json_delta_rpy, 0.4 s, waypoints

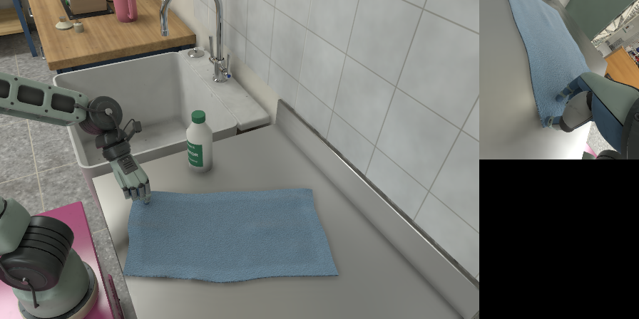R 517 -54 17, 0 1 -100, 25 -97 -1, 19, tips 12 18 105, 13 61 105, 5 37 62, -8 34 56, -18 33 50. Camera 420 -725 719, 36 65 -67, 89 -46 3

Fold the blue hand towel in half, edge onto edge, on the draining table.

{"arm": {"position": {"x": 0.3, "y": -0.4, "z": -2.0}, "rotation": {"roll": 0.0, "pitch": 0.0, "yaw": 0.1}, "thumb": {"thumb_x": 0.2, "thumb_y": 0.3, "thumb_z": 0.0}, "index": {"index_x": -0.1, "index_y": -0.7, "index_z": -0.1}, "middle": {"middle_x": 0.0, "middle_y": 0.0, "middle_z": 0.1}, "ring": {"ring_x": 0.0, "ring_y": 0.0, "ring_z": -0.1}, "little": {"little_x": 0.7, "little_y": 0.0, "little_z": -0.7}}}
